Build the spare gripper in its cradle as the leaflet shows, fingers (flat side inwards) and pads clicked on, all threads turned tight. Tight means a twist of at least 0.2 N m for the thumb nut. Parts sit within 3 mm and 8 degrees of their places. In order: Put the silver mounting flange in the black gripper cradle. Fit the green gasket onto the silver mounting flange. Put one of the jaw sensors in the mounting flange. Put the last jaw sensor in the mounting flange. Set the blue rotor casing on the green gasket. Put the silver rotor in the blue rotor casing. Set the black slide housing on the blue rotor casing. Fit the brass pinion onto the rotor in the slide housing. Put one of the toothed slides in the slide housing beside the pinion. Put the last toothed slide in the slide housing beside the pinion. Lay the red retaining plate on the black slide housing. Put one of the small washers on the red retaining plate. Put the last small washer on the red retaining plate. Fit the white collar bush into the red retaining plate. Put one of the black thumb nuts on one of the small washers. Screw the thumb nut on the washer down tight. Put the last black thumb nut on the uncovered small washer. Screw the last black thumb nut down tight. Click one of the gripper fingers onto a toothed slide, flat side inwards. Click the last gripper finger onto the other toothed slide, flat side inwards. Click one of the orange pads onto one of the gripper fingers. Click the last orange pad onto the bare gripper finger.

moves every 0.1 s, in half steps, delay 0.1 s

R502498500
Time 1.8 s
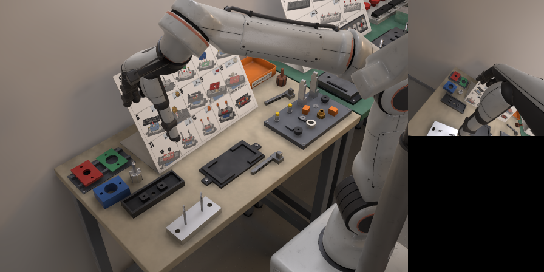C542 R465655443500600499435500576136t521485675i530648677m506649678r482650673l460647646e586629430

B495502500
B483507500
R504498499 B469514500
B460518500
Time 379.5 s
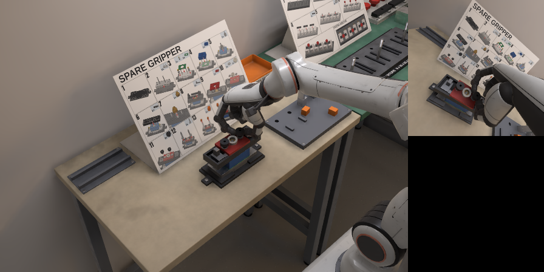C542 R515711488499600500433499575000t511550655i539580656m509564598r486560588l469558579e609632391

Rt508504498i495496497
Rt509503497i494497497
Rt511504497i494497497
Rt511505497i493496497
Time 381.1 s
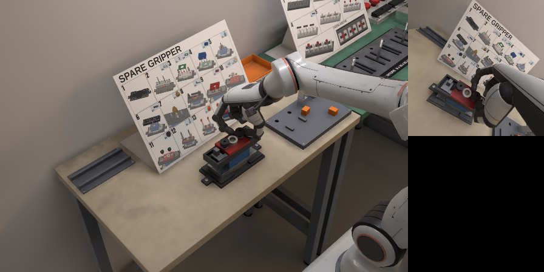C542 R515711488499600500433499575007t509546655i541585657m509564598r486560588l469558579e609632391

Rt507509498i495491497
Rt507506499i496494498
Rt507505499i496496498
Rt507504498i495496498
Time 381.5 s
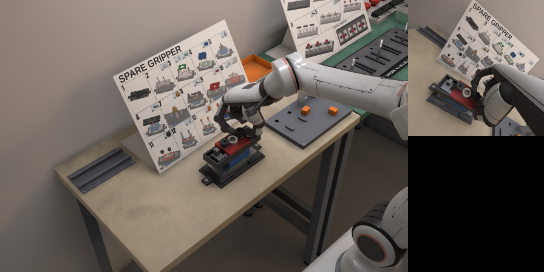C542 R515711488499600500433499575000t511550655i539579656m509564598r486560588l469558579e609632391

Rt509503497i494497497
Rt510504497i494497497
Rt511504497i494497497
Rt511506497i494496497
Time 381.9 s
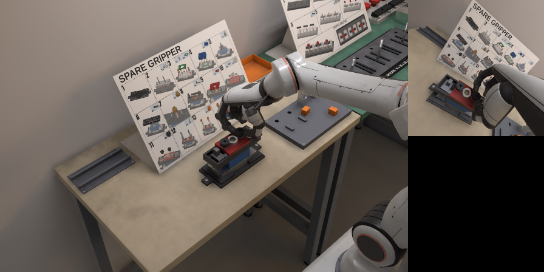C542 R515711488499600500433499575005t515547655i534582657m509564598r486560588l469558579e609632391

Rt510506497i495495497
Rt508507497i496494497
Rt503499500i497502500
Rt502496500i499505500
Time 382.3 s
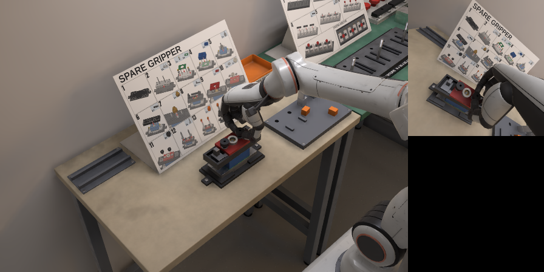C542 R515711488498600500433499575009t524544655i526585656m509564598r486560588l469558579e609632391

Rt500496500i501505500
Rt495497500i505503500
Rt489501500i511499500
Rt485505500i514495500
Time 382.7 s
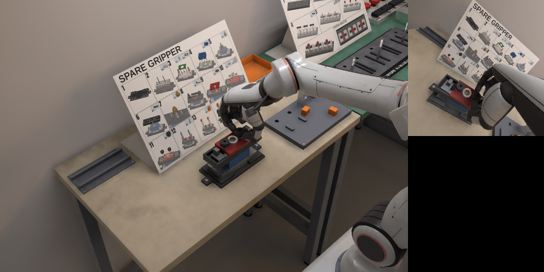C542 R515711488499600500433499575015t522540655i528590657m509564598r486560588l469558579e609632391

Rt487507499i511494500
Rt494508499i504493499
Rt502508499i498492498
Rt506509498i495491497
